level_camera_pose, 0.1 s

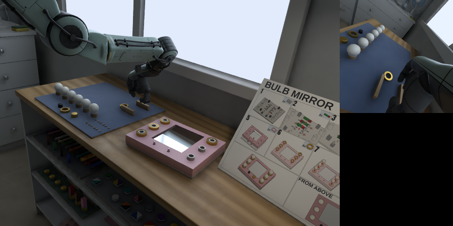R -87 438 1028, 1 100 2, -62 -1 79, 27, tips 22 24 129, 22 88 131, 8 52 90, -13 48 80. Base. Camera 498, 4 43 90, 100 -9 0
R478609507501600502438499579027t500500500i500500500m500500500r500500500 B500500500

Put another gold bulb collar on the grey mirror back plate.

R473610512499600502427498569027t499500500r500500499
